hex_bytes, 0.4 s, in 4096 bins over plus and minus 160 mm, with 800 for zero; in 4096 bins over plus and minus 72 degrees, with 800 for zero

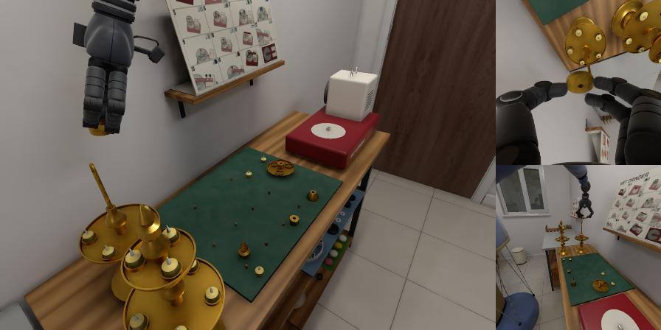R -274 199 436, -35 91 -22, 44 -5 -90, 34, tips 0 -29 159, 15 33 161, -15 22 158. Base. Camera 1373, -3 57 82, 100 5 0

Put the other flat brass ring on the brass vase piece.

6669468AE7E98097CDE0A800800800800800800800800800800800800
